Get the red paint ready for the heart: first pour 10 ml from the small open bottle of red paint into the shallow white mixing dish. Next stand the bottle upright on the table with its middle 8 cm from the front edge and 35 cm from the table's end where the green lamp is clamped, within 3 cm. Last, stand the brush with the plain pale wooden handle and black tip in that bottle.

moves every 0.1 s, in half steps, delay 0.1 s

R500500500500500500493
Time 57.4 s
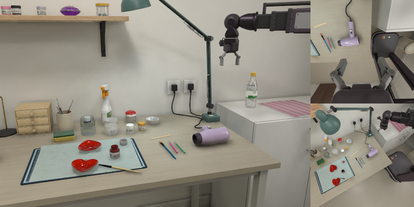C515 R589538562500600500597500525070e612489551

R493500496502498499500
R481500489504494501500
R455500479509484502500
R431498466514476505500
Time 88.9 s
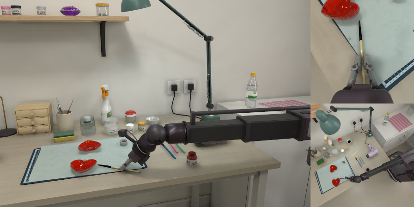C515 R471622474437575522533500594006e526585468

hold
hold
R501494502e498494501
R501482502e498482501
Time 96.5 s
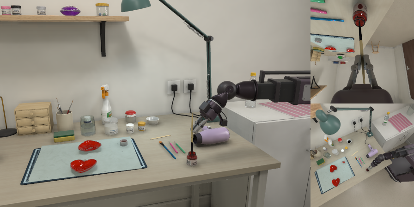C515 R538590484435571474543506410006e595554498

R501528502e502530501
hold
hold
hold
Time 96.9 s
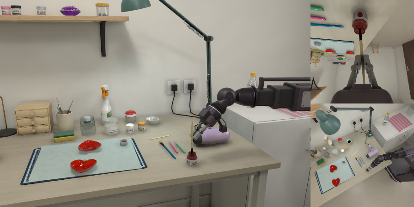C515 R538595484435571474543506410006e595560498

hold
R501502498504496501500
R503502495509492502500
R502504491513486501500
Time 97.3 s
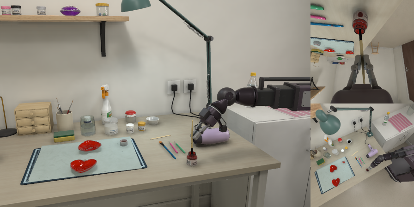C515 R538595484435571474545508411006e595560498

R502506491517482502500
R504506491519480501500
R506506490517480502500
R504506491517480502500
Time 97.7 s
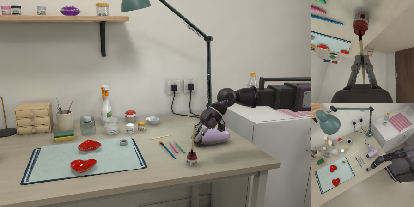C515 R539596482438574474556520420006e595560496

R504506491517482502500
R502506493513486501500
R501504496508492500500
hold
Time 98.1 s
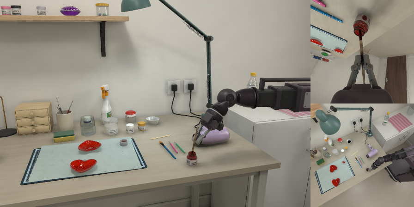C515 R540598480440576475565529430006e594560494

R500498500500498500500
hold
R500498500500500500500
hold
